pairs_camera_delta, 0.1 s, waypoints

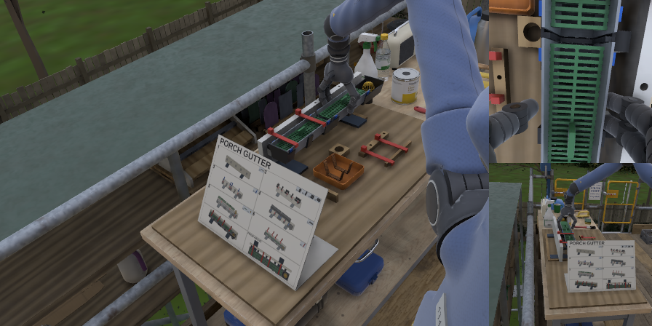R 353 -218 1690, 13 77 62, -70 -37 61, 80, tips 0 -52 176, 15 50 178, -15 50 178. Base. Camera 1050, -13 -78 -61

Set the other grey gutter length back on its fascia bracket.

position x=-2 y=-1 z=+1 rotation rx=-0.1 ry=+0.1 rz=+0.0 grip=+7 thumb thumb_x=+0 thumb_y=-1 thumb_z=+1 index index_x=+0 index_y=+7 index_z=+0 middle middle_x=+0 middle_y=+4 middle_z=+0 | base forward=+0 left=+0 turn_left=+0.0
